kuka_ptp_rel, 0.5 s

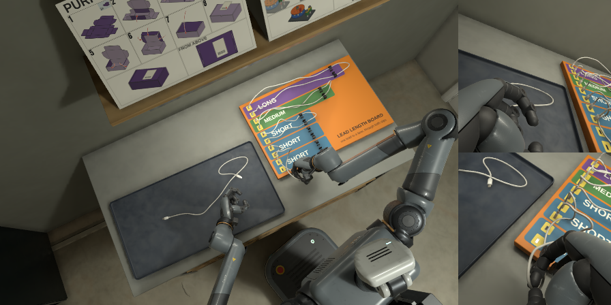R joints 97 86 -124 144 58 -42 97, 393 -145 73, -40 29 -87, 90 -5 -43, 0, tips 17 37 108, 24 51 110, 6 45 64, -14 43 56. L joints 23 74 -56 127 43 -16 95, 486 79 83, -12 -84 -53, -98 2 19, 10, tips 17 -28 107, 26 -64 109, 6 -44 75, -13 -40 67. Torso joints 649. Base. Camera 286 218 1508, 25 -14 -96, -63 -77 -5

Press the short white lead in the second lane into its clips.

R: PTP_REL {A1 2.17, A2 12.96, A3 -0.59, A4 -3.54, A5 18.77, A6 6.20, A7 -50.44}
L: PTP_REL {A1 0.15, A2 0.05, A3 -0.26, A4 -0.28, A5 0.31, A6 0.35, A7 -0.26}
L: GRIP(10.1)
SET_torso({t1 0.9})
